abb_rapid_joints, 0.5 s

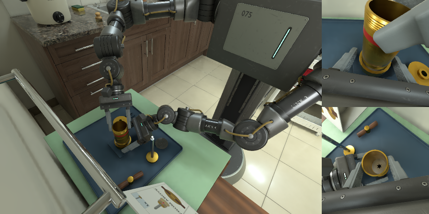R joints 83 44 -96 96 -42 -1 -99, 613 -186 119, 31 52 -79, 86 -52 0, 57. L joints 41 -11 -81 64 26 -48 -137, 616 -183 31, 83 -33 -46, -37 -93 0, 82. Torso joints 668. Base. Camera 767 173 590, -51 -50 -70, -73 68 4
T_ROB_R: MoveAbsJ [82.8,43.6,-96.5,95.7,-42.1,-0.7,-99.3], vmax, fine, tool0;
T_ROB_R: g_MoveTo 56.6;
T_ROB_L: MoveAbsJ [41.2,-10.6,-81.1,64.1,26.3,-48.5,-136.7], vmax, fine, tool0;
T_ROB_L: g_MoveTo 82.0;
Set_torso [668.4];
Set_base [0.0,0.0,0.0];

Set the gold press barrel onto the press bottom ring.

T_ROB_R: MoveAbsJ [82.2,43.9,-96.4,95.6,-41.1,-0.3,-100.6], vmax, fine, tool0;
T_ROB_R: g_MoveTo 45.1;
T_ROB_L: MoveAbsJ [41.2,-10.6,-81.1,64.2,26.4,-48.5,-136.8], vmax, fine, tool0;
